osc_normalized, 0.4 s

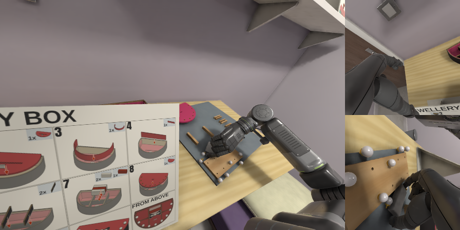R 331 -437 24, 52 24 -82, -41 91 0, 46, tips 15 5 124, 15 88 126, 6 43 74, -10 40 66, -22 39 60. L 510 84 405, 0 0 -100, -100 0 0, 96, tips 15 12 123, 23 -106 124, 6 -106 125, -10 -40 66, -21 -39 60. Base. Head -38 22. Camera 229 -60 388, 57 -57 -59, -59 -78 19

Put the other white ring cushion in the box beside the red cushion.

[-0.001, -0.001, -0.002, 0.000, 0.000, 0.000, 0.50, 0.000, 0.042, 0.000, 0.000, -0.042, 0.000, 0.000, 0.000, -0.013, 0.001, 0.006, -0.013, 0.004, -0.001, -0.006, 0.000, 0.000, 0.000, 0.000, 0.000, 0.000, -1.00, 0.000, 0.000, 0.000, 0.000, 0.000, 0.000, 0.000, 0.000, 0.000, 0.000, 0.000, 0.000, 0.000, 0.000, 0.000, 0.000, 0.000, 0.000, 0.000, 0.000]
